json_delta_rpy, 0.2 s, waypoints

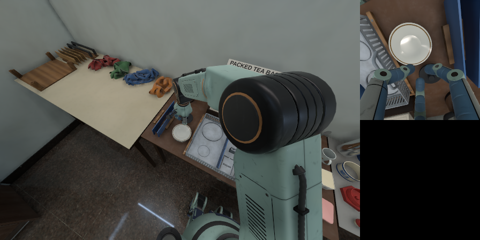R 370 406 116, 1 0 -100, 76 65 1, 22, tips 0 -19 147, 16 9 146, -16 10 146. Base. Head 28 58. Camera 34 243 698, 47 25 -85, 48 -88 0

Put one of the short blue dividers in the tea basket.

{"arm": {"position": {"x": -0.7, "y": 47.6, "z": 0.0}, "rotation": {"roll": 0.5, "pitch": 0.1, "yaw": 23.0}, "thumb": {"thumb_x": 0.0, "thumb_y": 0.6, "thumb_z": 0.8}, "index": {"index_x": 0.2, "index_y": 0.1, "index_z": -0.3}, "middle": {"middle_x": -0.1, "middle_y": 0.0, "middle_z": 0.0}}}
